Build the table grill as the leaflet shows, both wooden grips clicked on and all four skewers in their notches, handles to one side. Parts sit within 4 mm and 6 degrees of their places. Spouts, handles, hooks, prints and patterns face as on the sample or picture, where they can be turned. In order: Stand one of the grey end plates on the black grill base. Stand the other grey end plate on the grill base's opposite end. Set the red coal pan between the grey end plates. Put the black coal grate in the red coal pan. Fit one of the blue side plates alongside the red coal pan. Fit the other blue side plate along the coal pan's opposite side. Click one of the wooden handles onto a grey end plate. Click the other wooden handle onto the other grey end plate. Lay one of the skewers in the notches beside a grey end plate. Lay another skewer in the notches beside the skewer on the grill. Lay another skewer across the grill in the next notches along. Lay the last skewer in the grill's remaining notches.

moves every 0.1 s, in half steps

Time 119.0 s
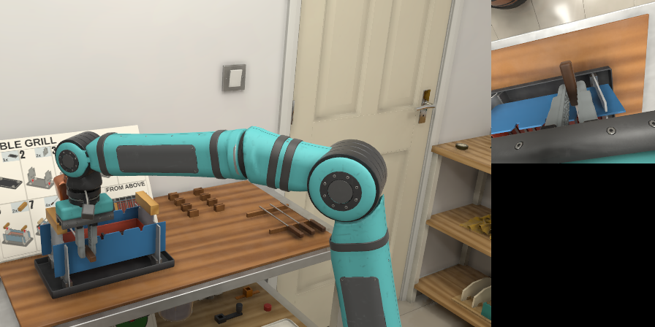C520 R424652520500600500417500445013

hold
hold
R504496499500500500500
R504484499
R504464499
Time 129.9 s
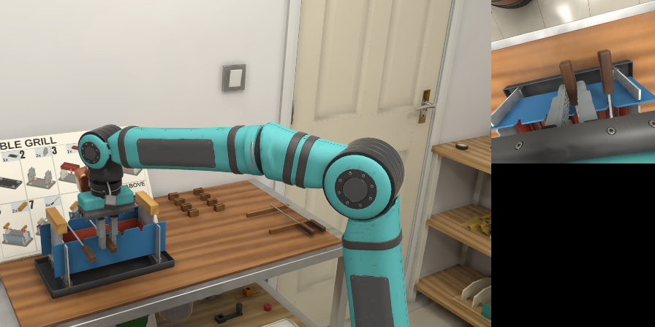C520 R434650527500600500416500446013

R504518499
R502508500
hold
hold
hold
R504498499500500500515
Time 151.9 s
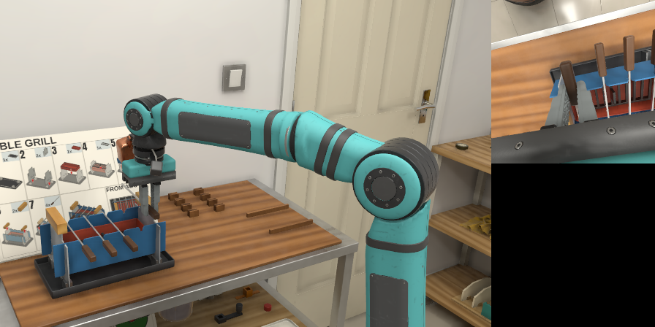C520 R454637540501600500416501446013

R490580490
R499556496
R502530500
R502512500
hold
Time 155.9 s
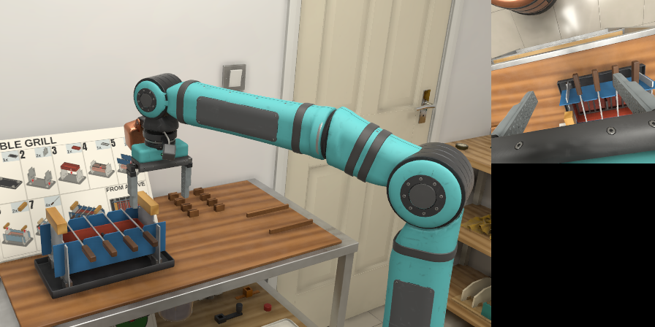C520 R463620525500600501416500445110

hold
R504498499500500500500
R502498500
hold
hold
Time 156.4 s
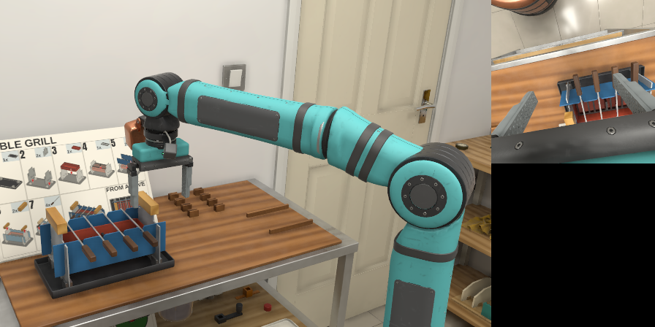C520 R463620525500600500417500445110

hold
hold
hold
hold
hold
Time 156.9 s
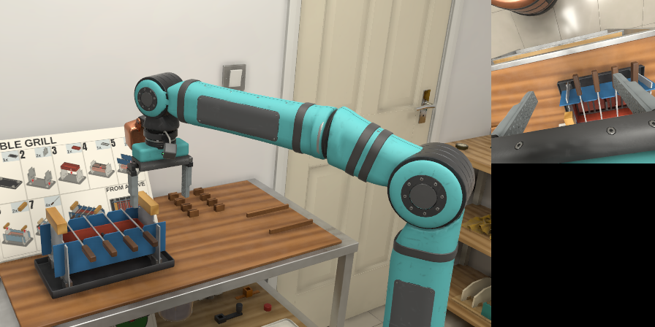C520 R463620525500600500417500445110

done
